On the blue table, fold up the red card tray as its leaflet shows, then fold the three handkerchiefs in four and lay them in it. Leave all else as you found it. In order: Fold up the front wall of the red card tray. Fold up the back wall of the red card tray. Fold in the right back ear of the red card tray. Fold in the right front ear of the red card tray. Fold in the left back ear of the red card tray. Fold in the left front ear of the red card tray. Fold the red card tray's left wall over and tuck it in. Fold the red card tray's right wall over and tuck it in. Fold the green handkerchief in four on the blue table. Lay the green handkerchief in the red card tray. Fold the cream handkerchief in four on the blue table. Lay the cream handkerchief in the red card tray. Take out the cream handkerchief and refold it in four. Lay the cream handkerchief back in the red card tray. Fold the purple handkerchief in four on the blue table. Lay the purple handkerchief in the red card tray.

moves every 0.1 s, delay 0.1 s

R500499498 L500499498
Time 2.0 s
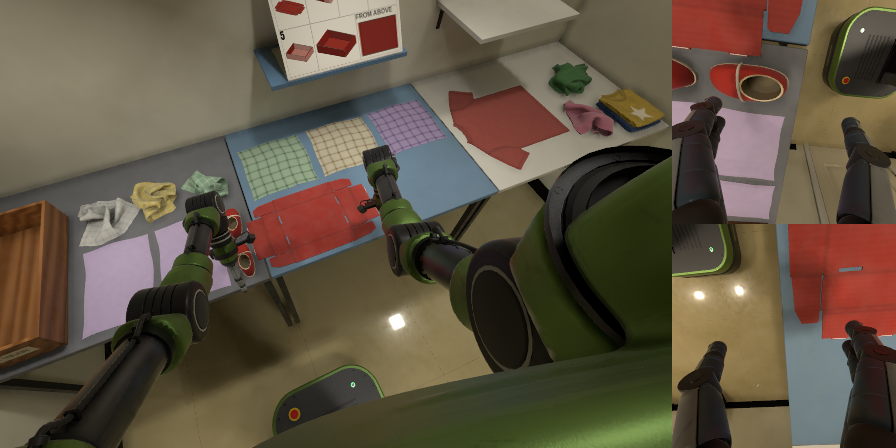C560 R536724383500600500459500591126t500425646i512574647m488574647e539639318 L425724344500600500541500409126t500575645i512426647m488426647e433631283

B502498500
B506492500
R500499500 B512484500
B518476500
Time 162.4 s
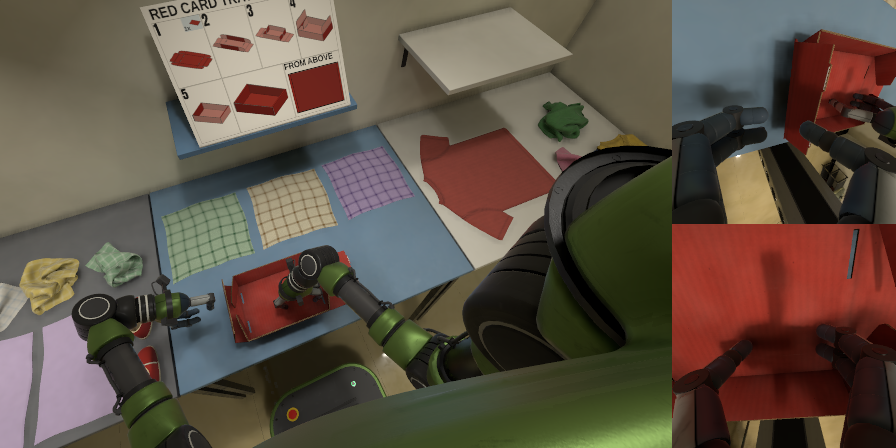C559 R473729321500600500593500537070t500456644i512543645m488543645e548655266 L416706306540590516584457533031t500524629i512476631m488476631e438654230

L502506502500500499500i500494500
L504511503501500497500
Ri500498500 L506515504501500496500
L507518504502500496500
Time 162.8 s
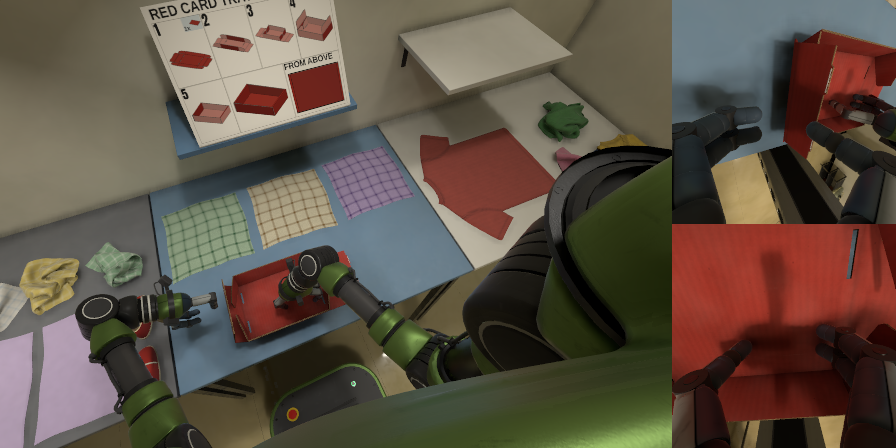C559 R473729321500600501593499537070t500456644i512542645m488543645e548655266 L417709307542589517583455533044t500531629i512470631m488470631e437654230

Ri500499500 L507519504502500496500
R501507499m500502501 L506516504502500496500
L505511503
L504506502
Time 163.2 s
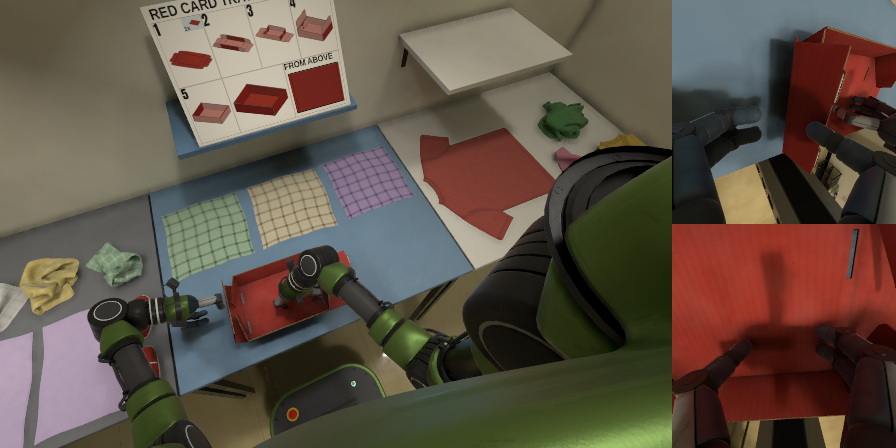C559 R473729321500600500593500537070t500456644i512543645m488543645e548655266 L419714309546587518581451532044t500531629i512470631m488470631e436654232

Rm500502501 L504503502500500499500
L506502502
Rt500499500 L508501503
L511501504501500499500
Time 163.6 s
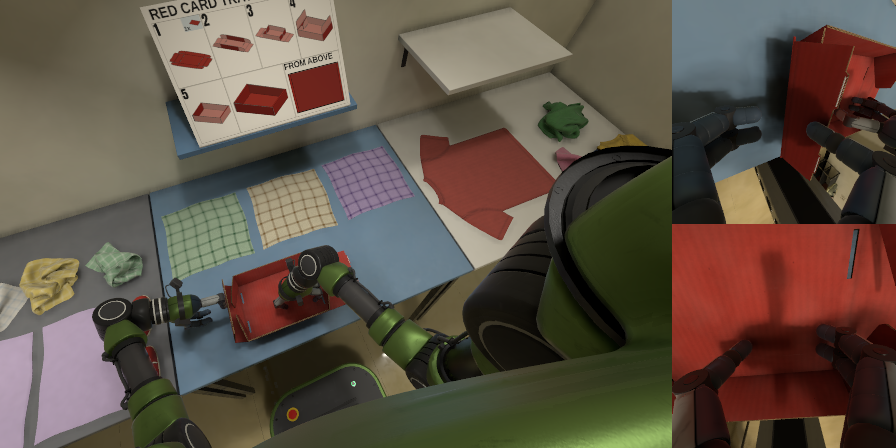C559 R473729321500600500593500537070t500456644i512543645m488543645e547655266 L421716309547586518580450532044t500531629i512470631m488470631e436654232

L512502505
Rm500502501 L513502505501500499500
Ri500499501 L513503505t500500501
L513503505500500499500
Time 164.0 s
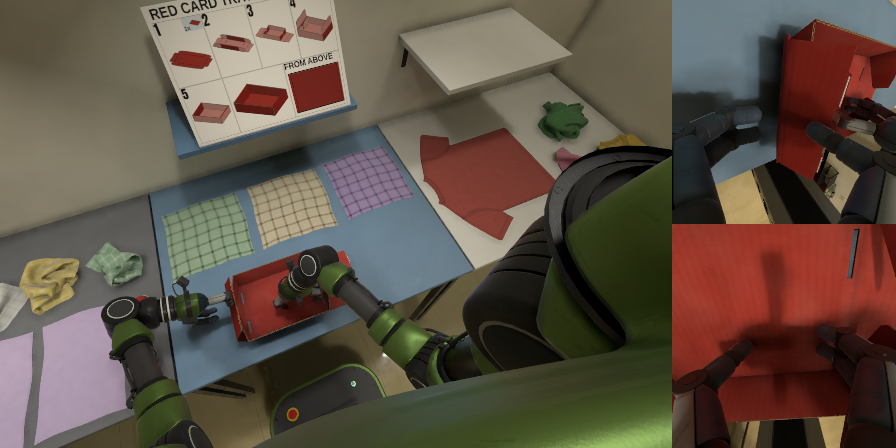C559 R473729321500600500593499537070t500456644i512543645m488543645e547655266 L425716311548586519580448531044t500531629i512470631m488470631e437654232

L512504505500500499500
L512505505
L512506504501500499500
L512507504
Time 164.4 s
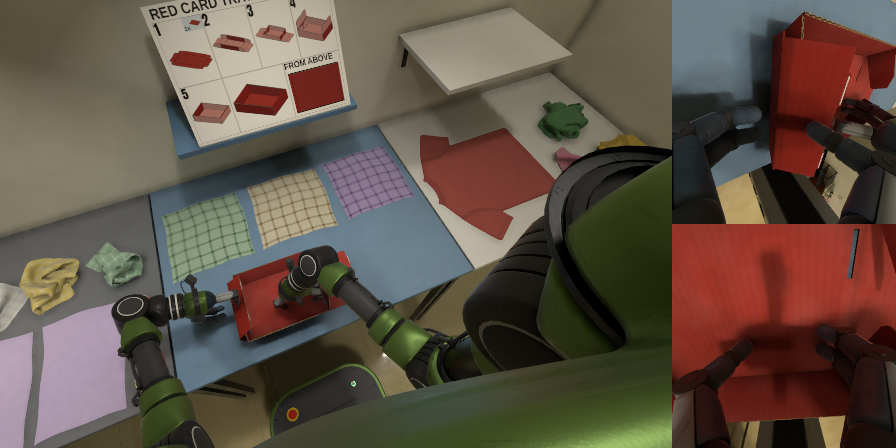C559 R473729321501600501593499537070t500456644i512543645m488543645e547655266 L429718313549585519579447531044t500531630i512470631m488470631e438654231

L511509504
L511510504
L509510504499500501500
L508510503499500502500
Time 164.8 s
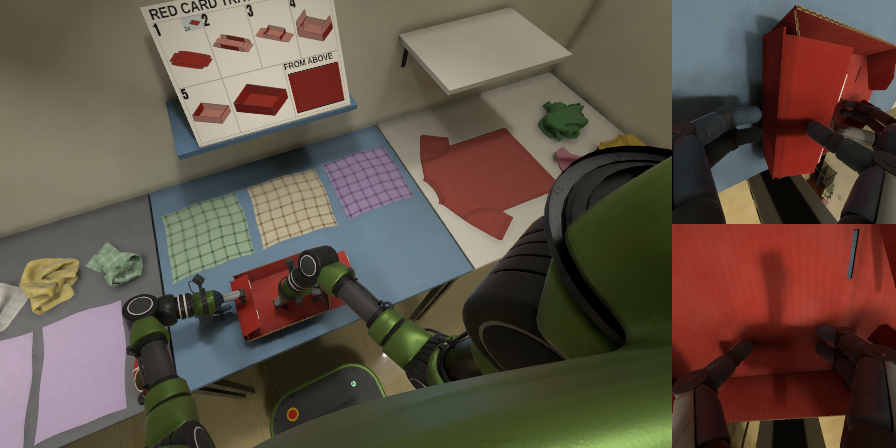C559 R473729321501600501593499537070t500456644i512543645m488543645e547655266 L433721314549585520579447531045t500532630i512470631m488470631e438654232

L506510502499500503500
L505509502499500503500
Ri500499500 L503507501t500499499
L502505501t500498499
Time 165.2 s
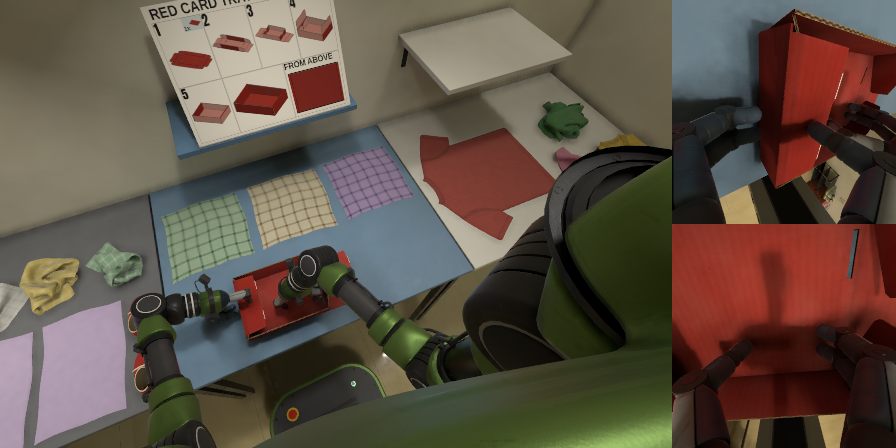C559 R473729321501600501593499537070t500456644i512543645m488543645e547655266 L435723315547586519580449531045t500532630i512470631m488470631e439654232

hold
Lt500498500
Lt500498500
hold
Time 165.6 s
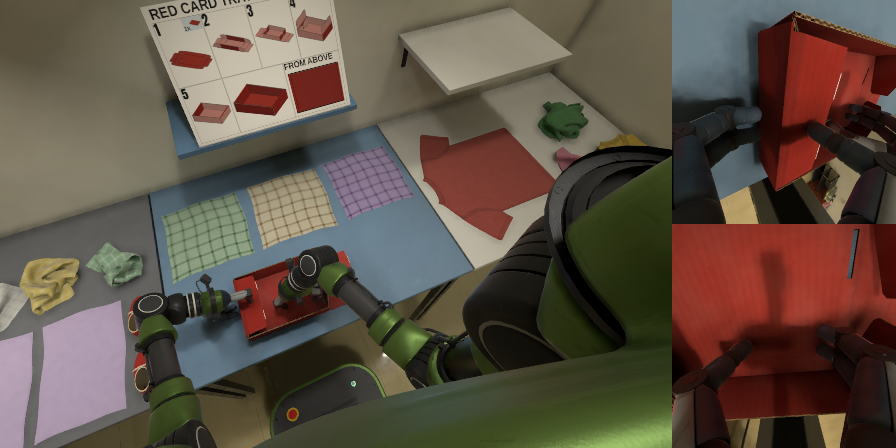C559 R473729321500600500593499537070t500456644i512543645m488543645e547655266 L435724315547586519580449531043t500532629i512472631m488472631e439654232

Lt500500501i500504500m500504500
L500502500499500501500t500498500i500502499m500502499
L500502500499500502500t500496499i500503499m500503499
Rt500499501 L500503500499500503500m500501499
Ri500500501 L500504500498500504500
L500504500498499504500
R501508499 L499504500498499504500t500497500
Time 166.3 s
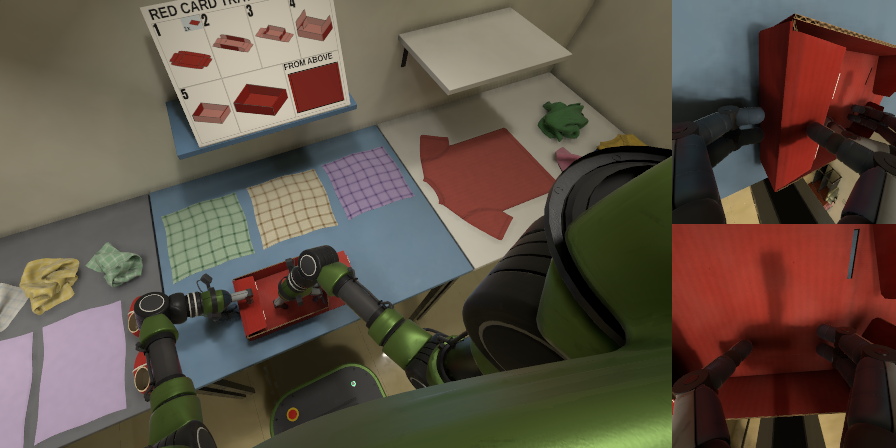C559 R473729321500600500593500537070t500456644i512543645m488543645e547655266 L435724315545587518582451531041t500531628i512473630m488473630e439654232

L499504499498500504500
L499504500
Rt500498500m500502501 L500504500499500502500
R502508499
